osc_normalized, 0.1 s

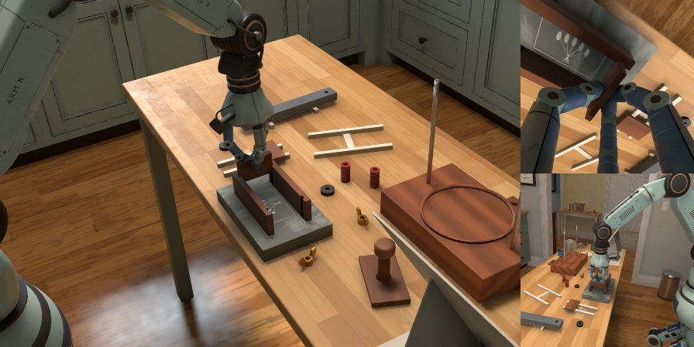R 433 217 97, -1 -6 -100, -20 98 -6, 3, tips 0 -12 146, 5 6 144, -6 6 144. Base. Camera 221 -783 779, 18 80 -57, 96 -27 -8

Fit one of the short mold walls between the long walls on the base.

[-0.003, -0.006, -0.036, 0.000, 0.000, 0.000, 0.88, 0.000, 0.000, 0.000, 0.000, 0.000, 0.000, 0.000, 0.000, 0.000, 0.000, 0.000, 0.000]
